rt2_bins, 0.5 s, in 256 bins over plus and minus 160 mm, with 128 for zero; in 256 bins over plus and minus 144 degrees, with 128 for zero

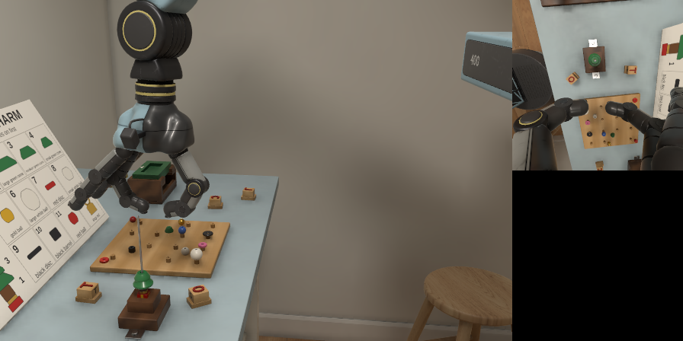R 672 32 943, 5 6 -100, 98 -21 3, 26, tips 0 -27 157, 30 121 160, 0 22 159, -30 123 159. Base. Camera 482 778 1261, 4 -95 -31, -100 -4 0

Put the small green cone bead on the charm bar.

0 124 67 122 137 126 121 211 128 130 128 128 127 128 128 128 128 128 128 127 128 128 128
